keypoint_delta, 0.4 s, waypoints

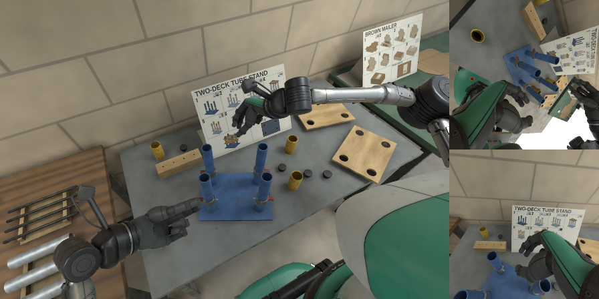R 23 459 434, -48 87 -13, -11 9 99, 24, tips 15 27 125, 23 66 125, 6 66 125, -10 40 66, -22 39 59. L -85 447 195, 91 0 41, 14 -94 -31, 25, tips 15 -26 125, 24 -66 126, 7 -67 125, -10 -40 66, -21 -39 59. Base. Camera 770, -3 79 61, 100 4 0

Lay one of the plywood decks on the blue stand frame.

R502500501499500500500500501t500501499i500500500m500499500r500500500l500500500 L502500502501495497500504500t500501500r500499500l500500500 B497404499
